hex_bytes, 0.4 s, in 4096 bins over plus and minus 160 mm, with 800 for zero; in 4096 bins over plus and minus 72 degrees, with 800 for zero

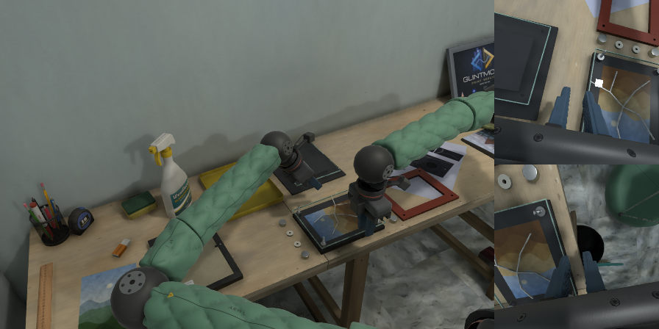R 242 774 722, 1 100 0, 39 -1 -92, 20. L 136 767 908, 53 82 22, 39 0 -92, 20. Camera 844, -5 60 80, 100 9 0

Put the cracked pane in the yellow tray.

765817822800800800D2781F7F587080382E802D19
